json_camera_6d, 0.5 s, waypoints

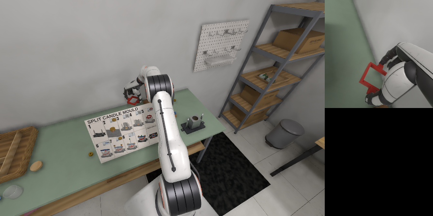R -239 -72 1065, -1 71 70, -94 -25 25, 67, tips 22 7 177, 22 127 178, 9 62 91, -14 58 81, -31 58 74. Base. Head -36 45. Camera 842, 1 -71 -70
{"arm": {"position": [-0.239, -0.072, 1.065], "rotation": [-0.353, 0.653, -0.670, -0.936, -0.253, 0.246], "gripper": 0.067, "thumb": [0.022, 0.007, 0.177], "index": [0.022, 0.127, 0.178], "middle": [0.009, 0.062, 0.091], "ring": [-0.014, 0.058, 0.081], "little": [-0.031, 0.058, 0.074]}, "base": [0.000, 0.000, 0.000], "head": [-0.630, 0.786]}

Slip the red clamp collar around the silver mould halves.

{"arm": {"position": [-0.139, -0.142, 1.055], "rotation": [-0.870, 0.340, -0.357, -0.493, -0.613, 0.617], "gripper": 0.052, "thumb": [0.023, 0.026, 0.177], "index": [0.023, 0.109, 0.178], "middle": [0.009, 0.064, 0.089], "ring": [-0.015, 0.060, 0.079], "little": [-0.030, 0.059, 0.072]}, "base": [0.000, 0.000, 0.000], "head": [-0.629, 0.786]}
